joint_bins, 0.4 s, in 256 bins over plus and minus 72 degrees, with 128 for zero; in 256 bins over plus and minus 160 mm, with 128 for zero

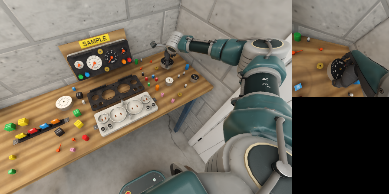R joints 83 60 -101 77 55 -51 64, 641 -427 68, 0 -1 -100, 87 -50 1, 49, tips 15 5 125, 15 93 126, 6 44 63, -10 41 57, -22 41 51. Torso joints 739. Base. Camera 119 -37 599, 51 -24 -82, -43 -90 0

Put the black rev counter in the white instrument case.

130 139 128 141 158 147 65 90 128 128 128 128 128 128 128 129 128 128 129 127 128 129 127 127 128 128 128
